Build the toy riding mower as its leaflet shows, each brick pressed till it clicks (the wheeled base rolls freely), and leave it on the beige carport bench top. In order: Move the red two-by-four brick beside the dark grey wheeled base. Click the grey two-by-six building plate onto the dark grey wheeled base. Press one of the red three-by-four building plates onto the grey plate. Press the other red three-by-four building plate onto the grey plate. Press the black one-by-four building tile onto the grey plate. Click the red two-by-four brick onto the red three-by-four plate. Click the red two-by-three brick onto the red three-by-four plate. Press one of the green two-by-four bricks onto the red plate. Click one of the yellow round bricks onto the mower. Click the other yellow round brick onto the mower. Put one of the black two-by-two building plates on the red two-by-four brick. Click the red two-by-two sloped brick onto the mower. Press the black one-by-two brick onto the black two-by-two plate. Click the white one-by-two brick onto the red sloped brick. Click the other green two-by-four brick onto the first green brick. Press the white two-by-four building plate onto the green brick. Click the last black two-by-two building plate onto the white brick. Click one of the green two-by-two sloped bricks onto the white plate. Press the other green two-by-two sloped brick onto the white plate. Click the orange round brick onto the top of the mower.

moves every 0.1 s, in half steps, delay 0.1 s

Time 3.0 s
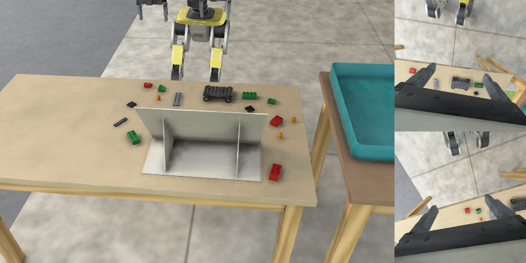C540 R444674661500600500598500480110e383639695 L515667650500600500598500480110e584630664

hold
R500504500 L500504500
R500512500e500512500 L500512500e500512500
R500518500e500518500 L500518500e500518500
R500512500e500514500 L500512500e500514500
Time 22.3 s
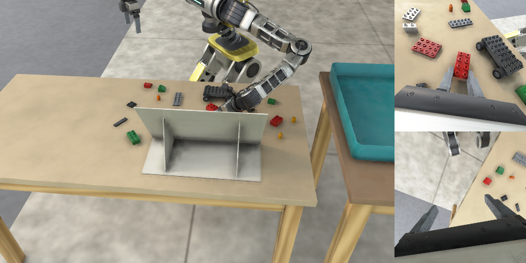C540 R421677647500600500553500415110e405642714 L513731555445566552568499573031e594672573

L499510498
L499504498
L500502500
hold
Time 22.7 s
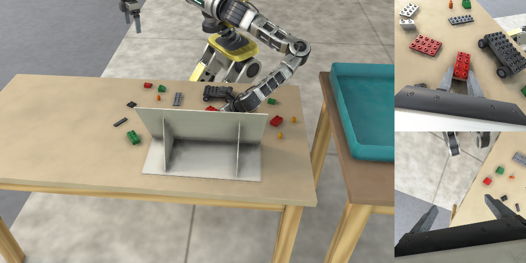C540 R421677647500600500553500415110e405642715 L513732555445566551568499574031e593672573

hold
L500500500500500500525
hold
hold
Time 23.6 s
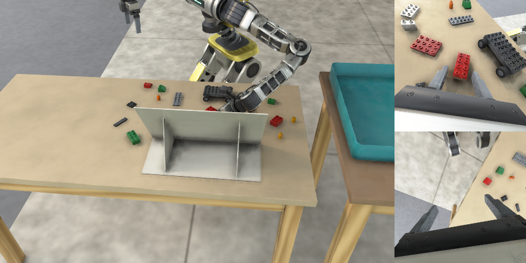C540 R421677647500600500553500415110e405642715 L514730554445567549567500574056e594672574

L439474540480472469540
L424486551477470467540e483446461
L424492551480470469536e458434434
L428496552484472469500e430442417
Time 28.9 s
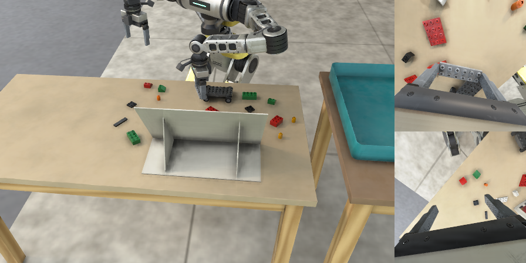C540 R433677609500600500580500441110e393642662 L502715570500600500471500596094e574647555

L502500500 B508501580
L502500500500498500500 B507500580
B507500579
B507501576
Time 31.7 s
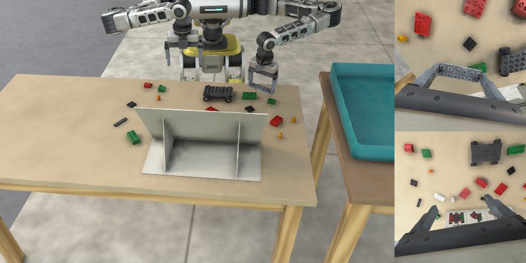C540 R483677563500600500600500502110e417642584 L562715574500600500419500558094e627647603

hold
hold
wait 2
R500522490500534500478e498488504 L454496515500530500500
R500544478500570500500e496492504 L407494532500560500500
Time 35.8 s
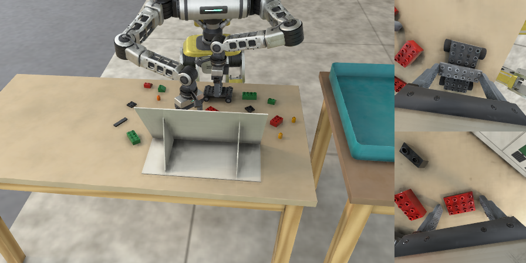C540 R486734546499600500421500438088e425665580 L516726590500600500515500599094e585653576

L502518500
hold
hold
L502514500
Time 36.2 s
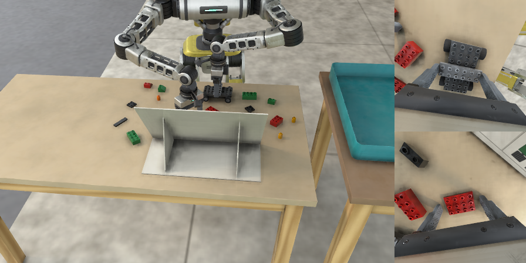C540 R486734546500600500421500438088e425665580 L516726590500600499515501599094e585653576

L502518500
L502526500
L502530500
hold
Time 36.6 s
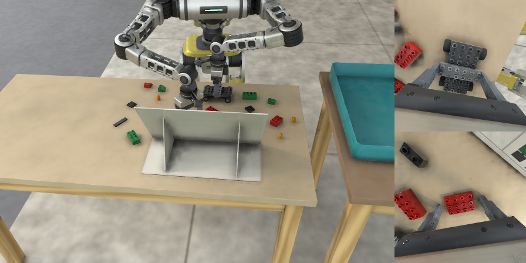C540 R486734547500600500421500438088e425665580 L516726590500600500515500599095e584653576

hold
L506514498
R500500498500500500460 L506502498502500498514
R500500498500500500460 L504500500502500498511
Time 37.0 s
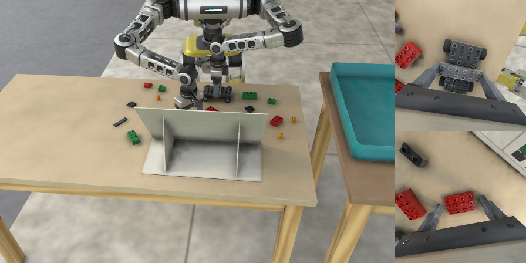C540 R486734546500600500421500438088e425665580 L516726590499600500515501599094e585653576

R500498500500500500460 L502500500
R500498500500500500490
R500500500500500500490 L504492498
R500502500500500500490 L522454484
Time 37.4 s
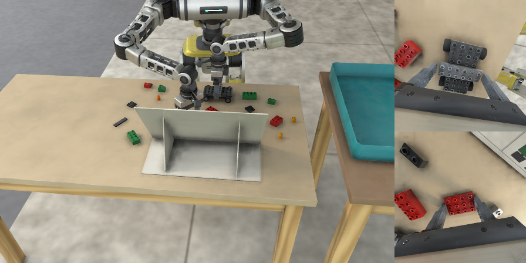C540 R486734546500600500421500438063e425665580 L517726590500600500515500599105e585653576

L546416471
L573414457
R504494504500498500500 L589430447500500500500
R524468522500486500500 L601448442
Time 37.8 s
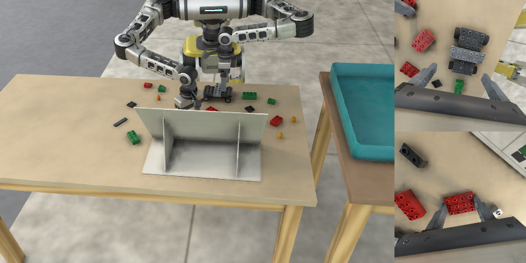C540 R486734546500600500421500438063e425665580 L529711583500600500515500599105e603643583

R545440545500472500500 L605464438e589484560
R563442563500464500500 L609474436e579490561
R573458573500460500500 L609480434e567500559
R579474581502460500500 L609482434e555504555
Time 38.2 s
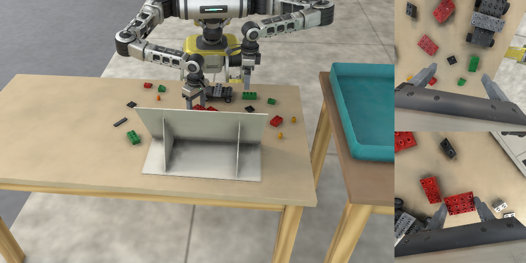C540 R497723557500600499437499423063e430660577 L552703569500600500515500599105e621642597

R581480581502460500500 L601482440e543504547
R583488581500458500500 L563490463e524502526
R583494583500458500500 L520498486e504498506
R581504583500458500500 L500500498
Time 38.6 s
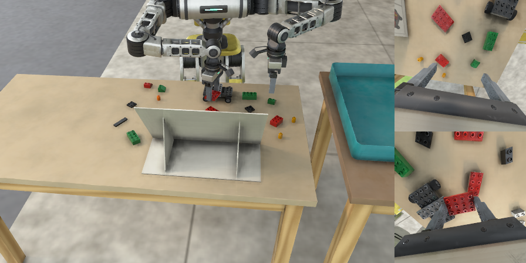C540 R515720575499600499464499407063e446660573 L570700559500600500515500599105e627642603

R575512577502462498500
R547514547502476498500
R516512514
hold
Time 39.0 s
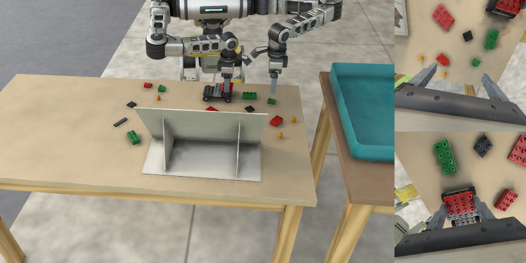C540 R528722589500600500486500401063e458662572 L570700559500600500515500599105e626642603

hold
hold
hold
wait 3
R500510500
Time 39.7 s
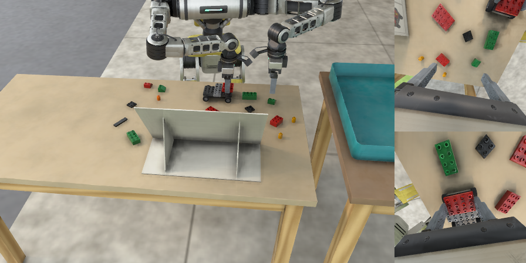C540 R528722588500600500486500401063e457662572 L569700559500600500515500599105e626642603

R498520500
R498516500
R498506500500502500500
R498502500
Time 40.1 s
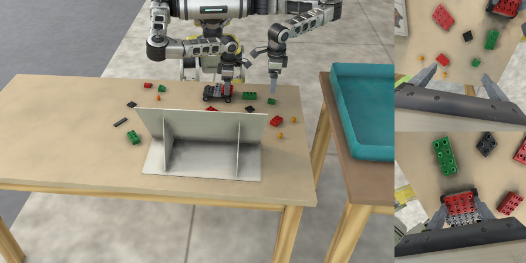C540 R527725588500600500486500401063e457664573 L569700559500600500515500599105e626642603

R496502500
hold
hold
R500504504
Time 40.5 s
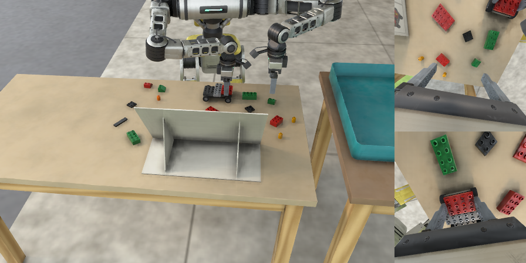C540 R527725588500600500485500401063e456664573 L569700559500600500515500599105e626642603

R500506506
R500506504
R500506500
R500512500
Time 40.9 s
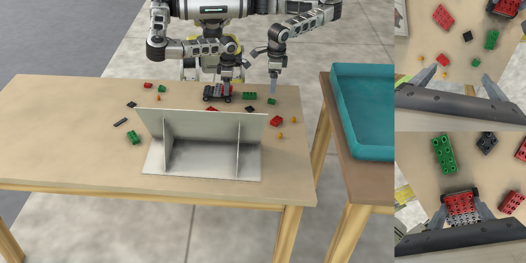C540 R527726589500600500485500401063e457664573 L569700559500600500515500599105e626642603

R500518500
hold
hold
R498510500
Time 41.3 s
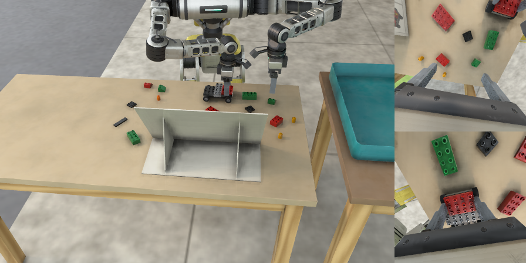C540 R527726589501600500485500401063e457664573 L569700559500600500515500599105e626642603

R496502500500500502514
R498500500500500502511
hold
R500500500
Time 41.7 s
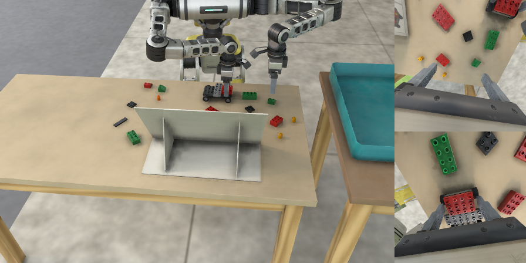C540 R527726589500600500485500401074e457664573 L569700559500600500515500599105e626642603

R500498500
R500482500
R500466500500500500464
R500474500
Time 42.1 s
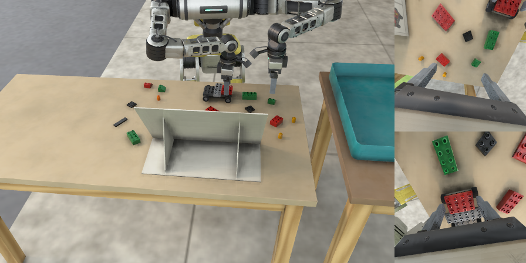C540 R527722589500600500485500401043e457662572 L569700559500600500515500599105e626642603

hold
hold
hold
R500508500
R500516500500498500500
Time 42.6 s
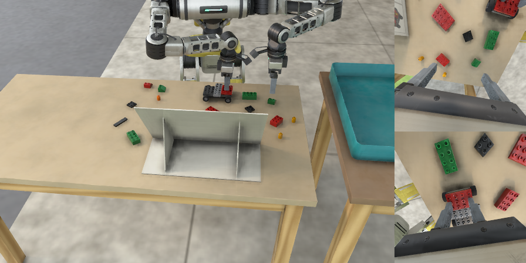C540 R527721589500600500485500401038e457662572 L569700559500600500515500599105e626642603

R500524500
R500530500
R498534500
R494540500
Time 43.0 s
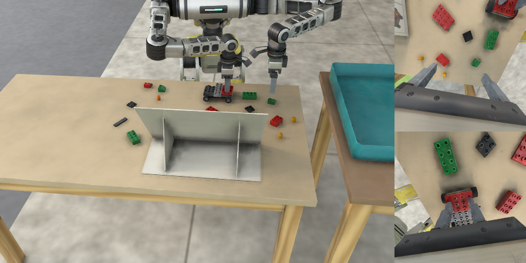C540 R527724588501600499486499401038e457663573 L569699559500600500515500599105e626642603

R494538500
hold
hold
hold
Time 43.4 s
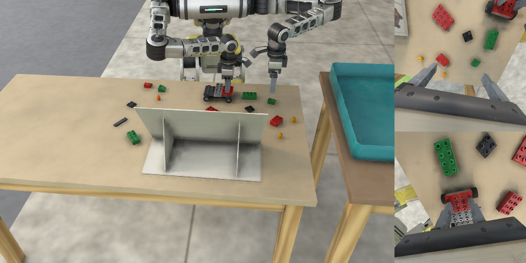C540 R528724588501600500486500401038e457663573 L569700559500600500515500599105e626642603

R494506502
R486480498500502502500
R454466483500506500500
R415468469500512500500
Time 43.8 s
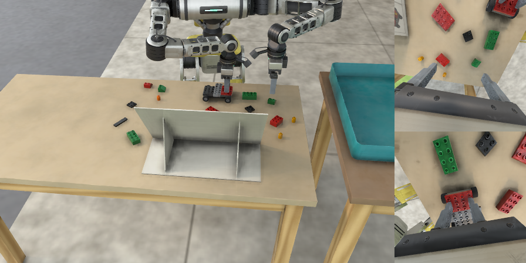C540 R525721588500600500485500401038e452661572 L569700559500600500515500599105e626642603

R391482460500516500500 L500500500
R385490456500516500540 L494504498500502500482
R385494456500516500540 L462512481500516500500
R385498458500516500540 L427522461500530500500
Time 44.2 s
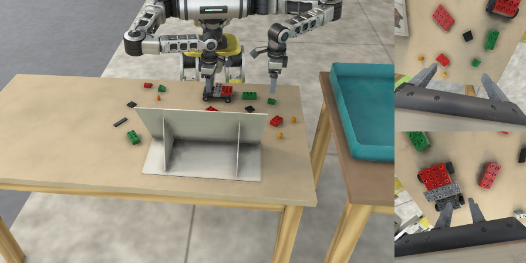C540 R501718579500600500473500404059e426658579 L568700558500600500517500599087e624642600

R383502458500516502514 L411530452500536500500
R383502456500516502500 L413536455500538500500
R385502456500516500500 L421550459500538502500
R385504458500518500500e431488569 L429564463498538502500
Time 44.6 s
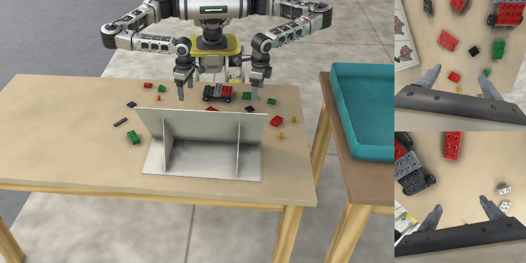C540 R476718569500600500462500408088e405657593 L549707548500600501543499590087e608646585

R385506458500518502500e445488563 L443578469498538500500
R385506456500516502500e455494559 L456584477498536500500
R385508456500516500500e463494553 L478564488500522502500
R385510458500516500500 L494534496
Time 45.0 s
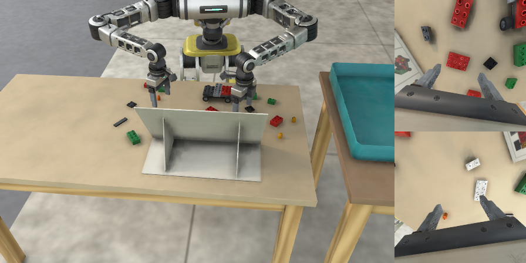C540 R450719560500600500450500413088e394654607 L538724542500600500566499575087e597654580

R385510458500516502500
R385512456500516502500
R387520458500516500500
R395524462498516500500
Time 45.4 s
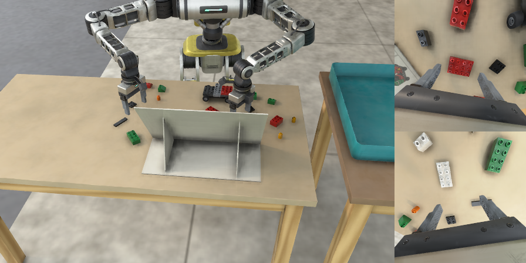C540 R428721551500600500441500419088e391655612 L537726542499600500566500575087e597655580

R434524475498510502500
R480520492
R502510498
hold
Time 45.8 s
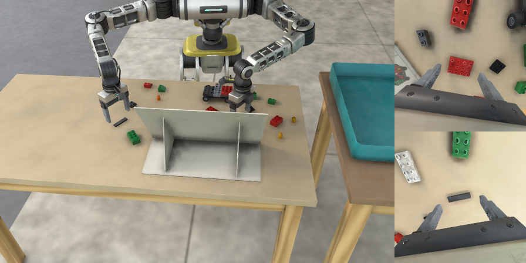C540 R413726546500600500435500424088e390656613 L538726542499600500566500575087e597655580

L500502500
hold
hold
hold
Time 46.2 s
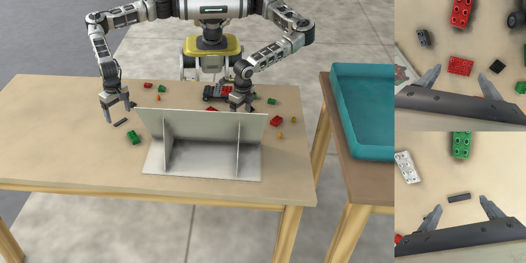C540 R413726546500600500435500424088e391656613 L538726542499600500566500575087e597655580

L500516500
L500530500
L500534500
L500530500
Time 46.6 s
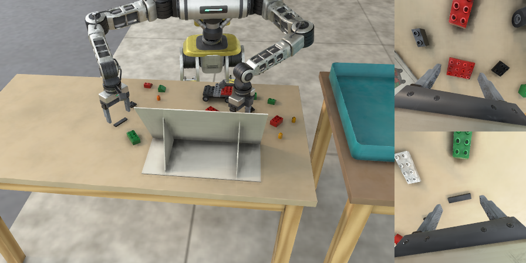C540 R413726546500600500435500424088e391656613 L538731542499600500566500575087e596657580

L500522500
L500512500498500500460
L500504500500500500460
L502500500500500500460
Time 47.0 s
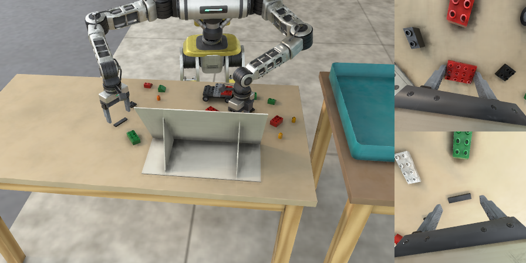C540 R413726546500600500435500424088e391656613 L538734542500600500566500575063e596659580

L500500500500500500490
L498494504500498500490
L484468526500490500490
L467440553500480498500e502462498
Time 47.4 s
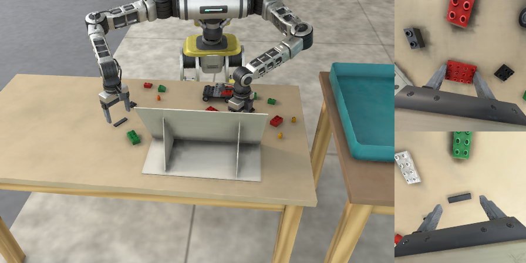C540 R413726546500600500435500424088e391656613 L536732544499600500564500577062e597657580

L453440575500472498500e496460496
L444458589500470500500
R500500500 L440472595502470500500
L440480597502468500500
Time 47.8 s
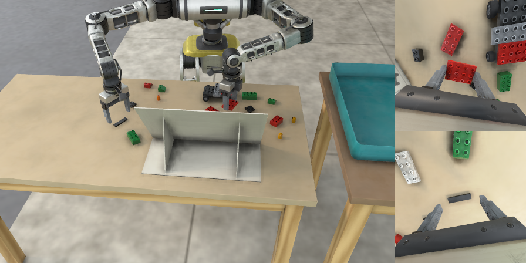C540 R413726546500600500435500424088e391657613 L525721563500600500546500589062e594651578

L438488597500468500500
L438494599500468500500
L438502599502468500500
L442510591502470500500
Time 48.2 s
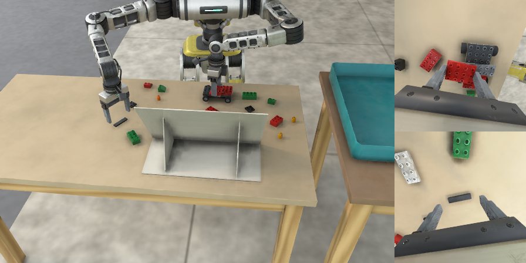C540 R413726546500600500435500424088e390657613 L511720585500600500523500597062e581652575

L465512555500480500500
L490512518
R500500500 L500508500
hold
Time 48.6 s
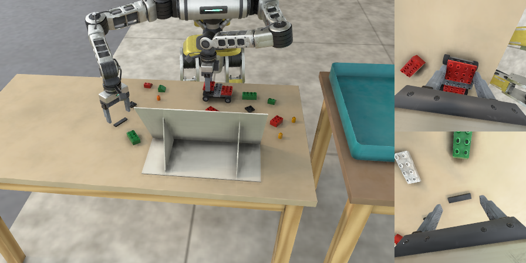C540 R413726546500600500435500424088e391657613 L506722592500600500515500599062e575654574

hold
L500500500
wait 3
R504516498 L498510498
R508530498500502500500 L496518498
